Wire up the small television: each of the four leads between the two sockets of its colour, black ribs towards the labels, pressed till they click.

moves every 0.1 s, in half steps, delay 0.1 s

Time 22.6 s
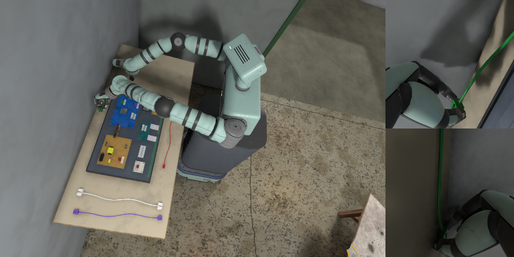C563 R446784485505568573400500506006t512527605i513555606m505537562e527714474 L433776397491587452598500482005t513472604i513447605m505462552e514708370

Rt501501499i501497499
Rt501509497i501489497m500500499
Rt502516494i503482493m500500497
Rt502521492i504477491
Rm500500497
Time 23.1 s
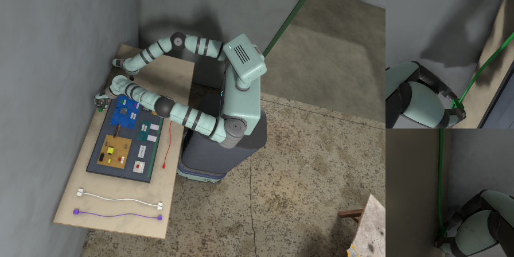C563 R446784485505568573400500506003t512529604i513553606m505537561e527714474 L433776398491587452598500482005t513472604i513447605m505462552e514708370

Rm500500497
hold
Rt504519492m500500497 Lt501491497i500507498
hold
hold
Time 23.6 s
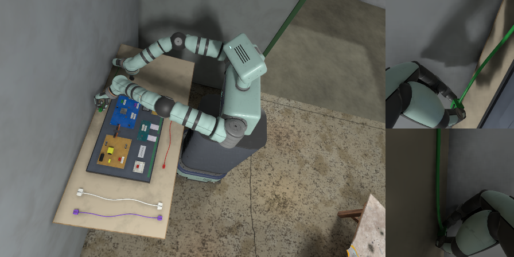C563 R446783485504568573400499507002t511530604i515553606m505537557e527714474 L434776398491587452598500482005t513472604i513447605m505462552e514708370

R506502497m500500498
R506494497
R506486497
R506474497t505518493i501477490m500501498
R508464497t505513496i500483494
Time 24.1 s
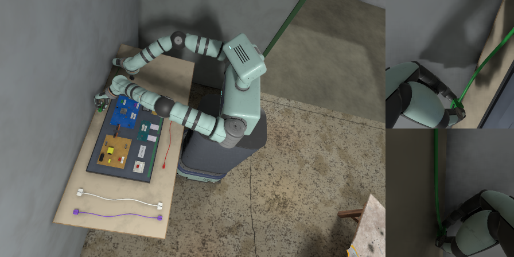C563 R446782485505568573400500507002t511530604i516553606m505537554e527713475 L433776398491587452598500482004t513471604i513446605m505462552e514708370

R510466498t505507498i498488496
R510474498i498489496
R506486499t503509497
Rt501510497i501490497
hold
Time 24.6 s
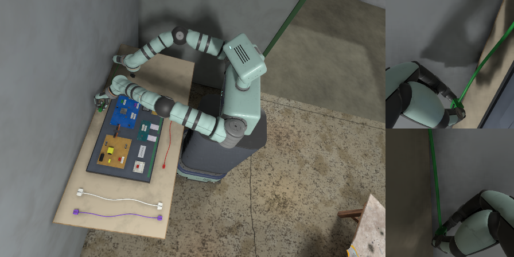C563 R447776485505568573400500506004t515528605i513552605m505538553e528706477 L434776398491587452598500482004t513471604i513446605m505462552e514708370

R504496499
hold
R504494499 L506494497
R504484497498500502500t499510497 L508482497502498502500
R503472495492500503500 L508470497505496503500
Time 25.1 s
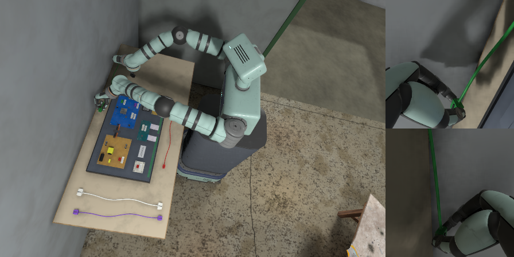C563 R447776485505568573400500506004t515528605i513552606m505538553e528706477 L434775398491588453598500482004t513471604i513446605m505462552e514707370

R504466487478500512500 L512458496514488510500
R504464477463500520500e516480550 L518450497523480517500
R504460475452502526500 L519448495530474522500
R505456479448506529500t500512496i502488496 L521454493534468525500
R503450483448512529500t500515495i502486495 L527462492535466527500
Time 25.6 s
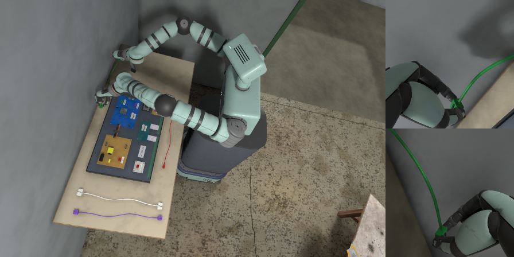C563 R447767479492587549402486510004t514528605i513552606m505538553e532699488 L437764397484594468599517501004t513471604i513446605m505462552e514694364

R504446487448518531500t501517494i503484494 L532472495537466528500
R505442493450520532500t501519493i503482493 L536484500539466528500t501490496i502510497
R504442499452522530500t501520492i503480492 L537492506539466528500t501488496i502512497
R505446507456526529500t502521491i503479491 L536496512539464530500t501486495i503514495
R508454513458528529500t501515495i503485495 L535498517539464530500t501484494i502517494
